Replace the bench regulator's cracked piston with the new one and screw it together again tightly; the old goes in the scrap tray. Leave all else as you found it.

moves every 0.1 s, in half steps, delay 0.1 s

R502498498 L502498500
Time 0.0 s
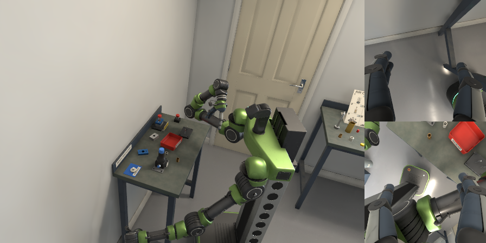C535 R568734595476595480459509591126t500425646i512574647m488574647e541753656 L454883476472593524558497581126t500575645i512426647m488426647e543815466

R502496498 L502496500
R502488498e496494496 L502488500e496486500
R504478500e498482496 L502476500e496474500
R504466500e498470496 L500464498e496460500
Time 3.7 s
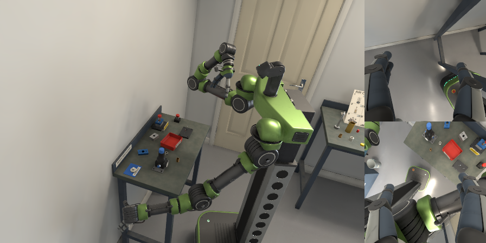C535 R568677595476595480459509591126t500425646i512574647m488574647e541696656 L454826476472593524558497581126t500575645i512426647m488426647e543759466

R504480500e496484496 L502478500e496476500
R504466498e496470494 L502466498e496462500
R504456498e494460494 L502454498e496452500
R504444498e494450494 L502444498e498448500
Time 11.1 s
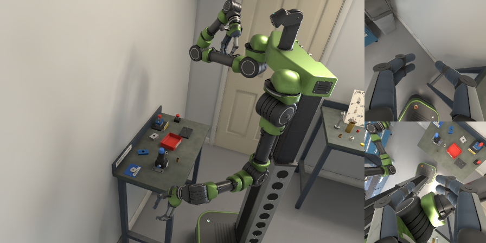C535 R569619593487595472460521589041t500470645i512529647m488529647e538644653 L492759442439577479456489589040t500529645i512472647m488472647e608727482

R510490476477496458500
R508486476475494452500
R508484476475492444500
R506480476475490438500
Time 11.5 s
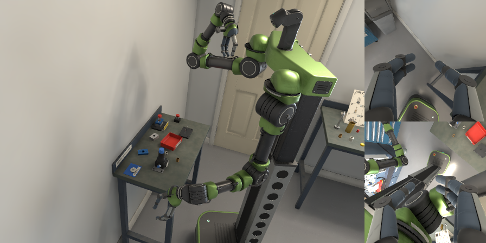C535 R571618589511591459466542584041t500470645i512529647m488529647e534655645 L492759442439577479456489589040t500529645i512472647m488472647e608727482

R502476476477488430500
R498470478477486424500
R492468480479482418500
R482466482481478414500
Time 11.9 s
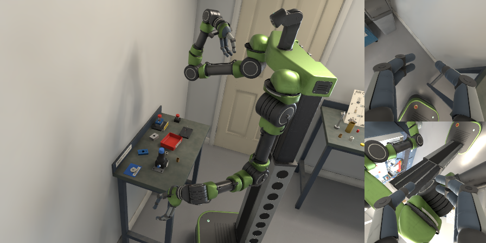C535 R572614585547572450482564575041t500470645i512529647m488529647e532670633 L492759442439577479456489589040t500529645i512472647m488472647e608727482

R472464484485474408500
R458464483487470404500
R444468481491464400500
R428474479493460396500
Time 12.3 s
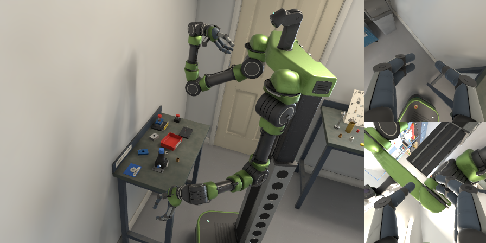C535 R568607582583532454510573568041t500470645i512529647m488529647e535687616 L492759442439577479456489589040t500529645i512472647m488472647e608727482

R412484475497456392500
R396498467499452390500
R383516457503448388500
R371540444505444386500
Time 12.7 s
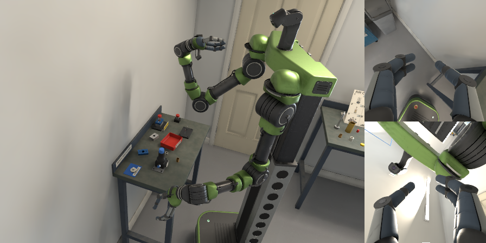C535 R554602579594473477535560572041t500470645i512529647m488529647e547704599 L492759442439577479456489589040t500529645i512472647m488472647e608727482

R365566430507440384500
R363596412509440384500
R369628390511440382500 L502498500
R382662369515444382500
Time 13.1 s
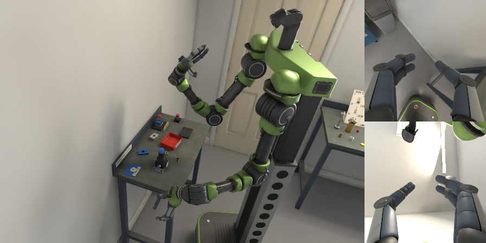C535 R530610568559419503538531587041t500470645i512529647m488529647e568718587 L492759442439577480456489589040t500529645i512472647m488472647e608727482

R402698347521448382500
R432736327529456384500
R462774316537464382500
R482802326541474381500
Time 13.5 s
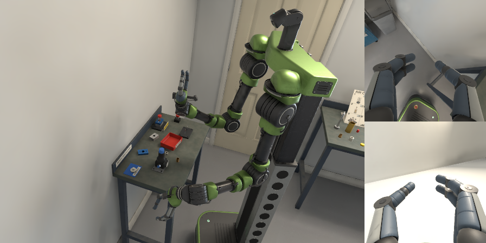C535 R509641543492400501519499598041t500470645i512529647m488529647e595726586 L492759441439577480456489589040t500529645i512472647m488472647e608727482

R478794368533488380500
R447754429515504386500
R408702485493520392500
R380662523475532396500
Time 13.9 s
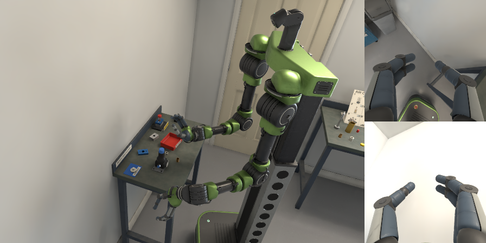C535 R503690518431430481498476597041t500470645i512529647m488529647e613726594 L492759441439577480456489589040t500529645i512472647m488472647e608727482

R369640540461538400500
R377630545453542401500
R397624541447542403500
R422618529445540405500
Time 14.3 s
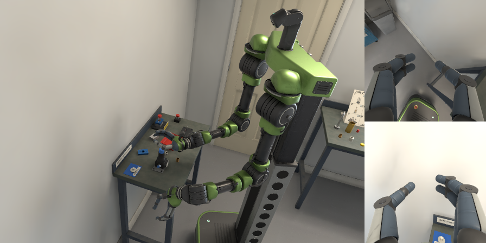C535 R480718524402481506508493599041t500470645i512529647m488529647e606727589 L492759442439577480456489589040t500529645i512472647m488472647e608727481

R446612515447538409500
R468604500451534411500
R490594486453532415500
R508582476457530419500
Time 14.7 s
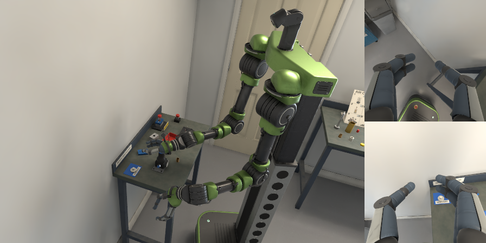C535 R469740528411538525532512594041t500470645i512529647m488529647e595725581 L492759441439577480456489589040t500529645i512472647m488472647e608727482

R522568468461526424500
R534552462465524428500
R542536461469520432500
R546524461475518438500
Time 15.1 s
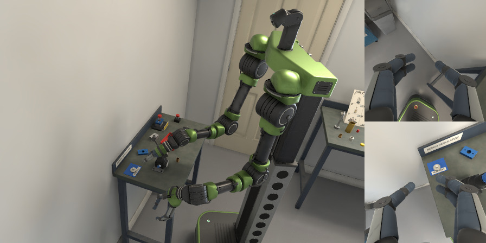C535 R472754523443578523553514584041t500470645i512529647m488529647e584722574 L492759441439577480456489589040t500529645i512472647m488472647e608727482

R548512463479514444500
R548504465481512448500
R544496467483510454500
R540492470486508460500
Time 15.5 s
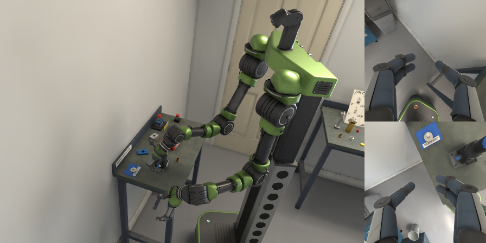C535 R481758515475596515564505577041t500470645i512529647m488529647e577719569 L492759441439577480456489589040t500529645i512472647m488472647e608727482

R538490474490506464500
R532488480492506470500
R526486486492504476500
R520490490494504482500
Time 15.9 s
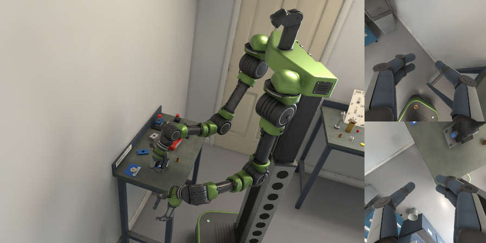C535 R488757510497600509567495574041t500470645i512529647m488529647e572716566 L492759441439577480456489589040t500529645i512472647m488472647e608727482

R514492494
hold
R506496500500500498500
R504498502
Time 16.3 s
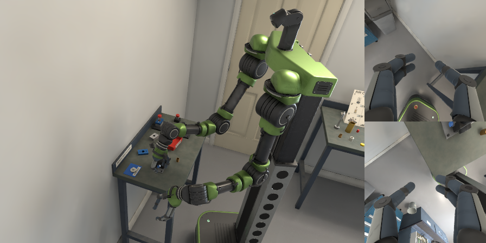C535 R490756509506600506568491573041t500470645i512529647m488529647e570715565 L492759441439577480456489589040t500529645i512472647m488472647e608727482

hold
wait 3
R502498504
R500498506
hold
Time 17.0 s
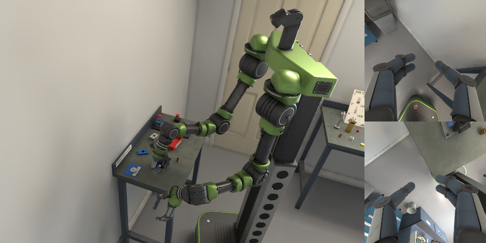C535 R491755509506600507568491573041t500470645i512529647m488529647e570715565 L492759441439577480456489589040t500529645i512472647m488472647e608727482

hold
hold
hold
B500497494
B500491480
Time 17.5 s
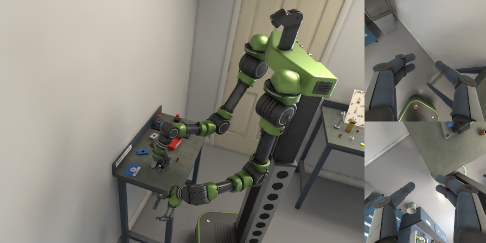C535 R490755509506600507568491573041t500470645i512529647m488529647e570715565 L492759441439577480456489589040t500529645i512472647m488472647e608727482

B501482462
B501474447
B500470439
B500470439
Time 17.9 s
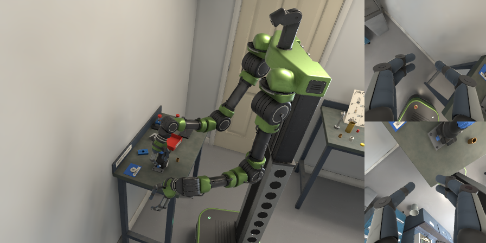C535 R489755528507600507575491566041t500470645i512529647m488529647e573715577 L484760460437577486465488593040t500529645i512472647m488472647e603727490

B500474447
B501482462
B500492481
hold
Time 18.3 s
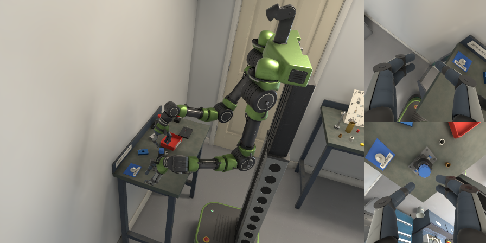C535 R490755563507600504584491554041t500470645i512529647m488529647e581715596 L475759496436577495479489597040t500529645i512472647m488472647e597727505

hold
hold
hold
hold
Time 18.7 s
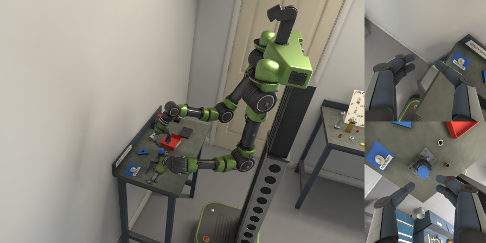C535 R490755561508600505584491553041t500470645i512529647m488529647e581715596 L474760495436577496480488597040t500529645i512472647m488472647e596727505

hold
hold
hold
hold
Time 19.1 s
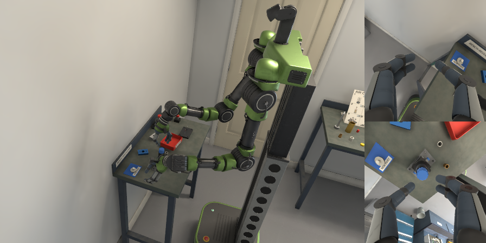C535 R490755563508600505584491553041t500470645i512529647m488529647e581715596 L474759497436577496480489597040t500529645i512472647m488472647e596727506

hold
hold
hold
R501518506t500498500i500502500m500502500
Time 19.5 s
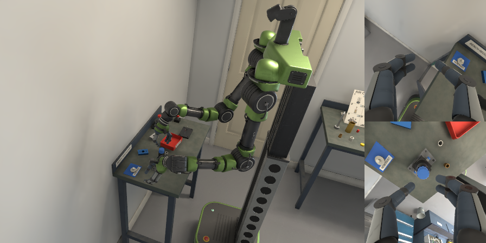C535 R490755562508600505584491553041t500470645i512529647m488529647e581715596 L474760496436577496480488597040t500529645i512472647m488472647e596727506

R500540506499502502500
R497562505
R497570505497502503500
R499574502
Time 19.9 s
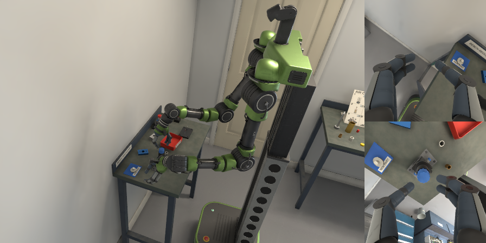C535 R489761563507600504585492552045t500469645i512530647m488530647e582716597 L474759496436577496480489597040t500529645i512472647m488472647e596727506

R501572504499500502500
R502562501
R504550501
R504530501
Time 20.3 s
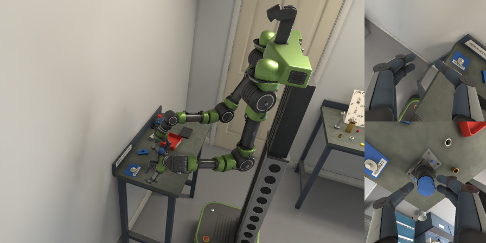C535 R489773563506600504585493552045t500468645i512531647m488531647e583716597 L474759496436577496480489597040t500529645i512472647m488472647e596727506

R504514501
hold
hold
hold
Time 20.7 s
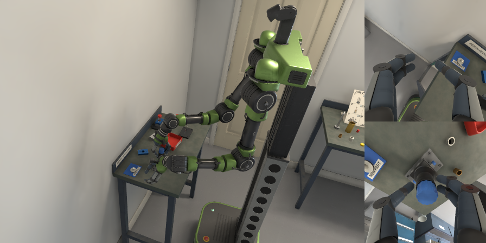C535 R489777563506600504585493552045t500468645i512531647m488531647e583716597 L474759496436577496480489597040t500529645i512472647m488472647e596727506

R502498500t500508500i500492500m500492500
Rt500504499i500497499m500497499
Rt500515496i500489498m500489498
R502498500500498500500t500505500i500495500m500495500
Rt500498501i500500501
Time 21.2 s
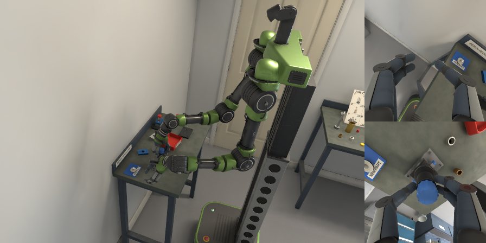C535 R489777563506600504585493552032t500476644i512525646m488524646e583716597 L474759496436577496480489597040t500529645i512472647m488472647e596727506

R504498501500494500500t500510497i500492498m500493498
R504498501500484502500t500523490i500481494m500482494
R502500501500466502500t500533483i500473489m500475490
R504498501500432500500
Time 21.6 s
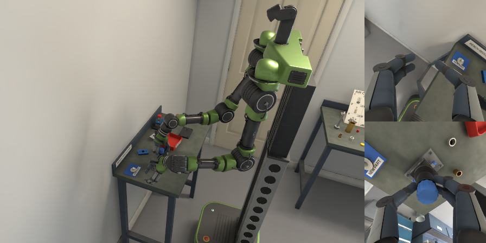C535 R489777562505600504582493557029t500477644i512524646m488523646e583716597 L474759496436577496480489597040t500529645i512472647m488472647e596727506

R504498501500398500500t500532484i500473489m500475490
R505498503500372500500
R505498503500362500500
R503498503500358500500
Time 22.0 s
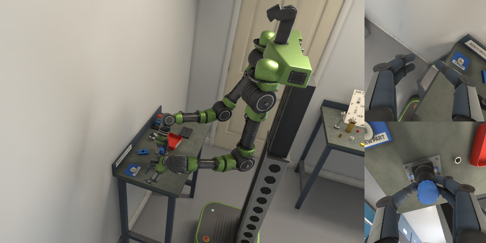C535 R489777562502600508538492592028t500478644i512524646m488522646e579714598 L474759496436577496480489597040t500529645i512472647m488472647e596727506

R503498503500358498500
R501498504498358499500
R500498502500360498500
R500498502500360498500
